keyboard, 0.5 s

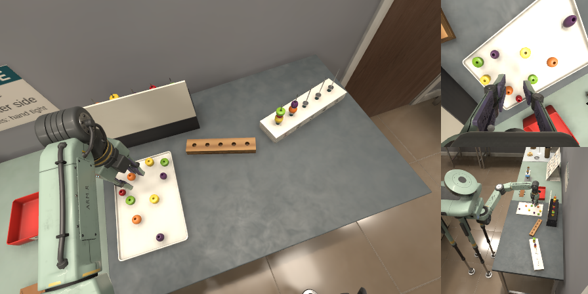R -300 545 213, 0 100 0, -32 0 -95, 34. Base. Camera 1486, -8 88 48, 100 10 0

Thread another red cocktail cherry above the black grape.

> a40 f16 s18 e3
